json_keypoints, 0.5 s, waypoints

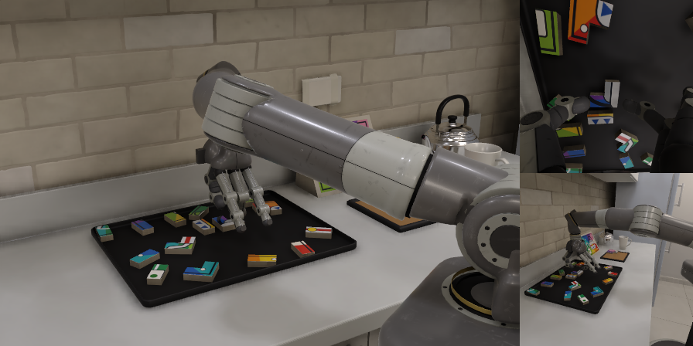R 698 -234 40, -4 2 -100, -90 43 4, 52, tips 0 -38 160, 30 124 157, 0 37 163, -30 124 157. Base. Camera -93 733 562, 55 -76 -33, -81 -58 -1
{"arm": {"points": [702.2, -235.5, 159.8, 730.2, -248.9, 38.5, 665.5, -218.2, 41.4], "thumb": [0.0, -38.4, 160.4], "index": [30.3, 124.4, 157.2], "middle": [0.0, 36.6, 163.0], "ring": [-30.3, 124.4, 157.2]}, "base": [0.0, 0.0, 0.000]}

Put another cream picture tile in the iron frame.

{"arm": {"points": [707.0, -232.2, 155.8, 735.2, -245.4, 34.5, 670.2, -214.6, 37.4], "thumb": [0.0, -38.5, 160.3], "index": [30.3, 124.0, 157.4], "middle": [0.0, 36.9, 163.0], "ring": [-30.3, 124.0, 157.4]}, "base": [0.0, 0.0, -0.001]}
